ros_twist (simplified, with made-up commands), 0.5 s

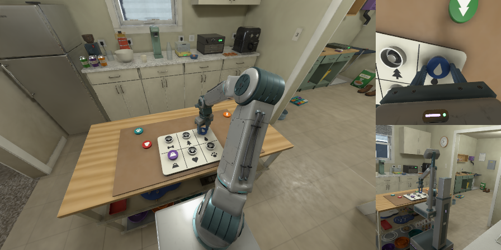R 521 -147 55, -1 0 -100, 28 -96 0, 58. Base. Camera 0 125 651, 69 -22 -69, -30 -95 0

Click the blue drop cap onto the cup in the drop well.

twist: {linear: {x: 0.000, y: -0.001, z: 0.015}, angular: {x: -0.01, y: -0.01, z: 0.00}}
gripper: {position: 0.074}
cmd_vel: {linear: {x: 0.000, y: 0.000}, angular: {z: 0.000}}
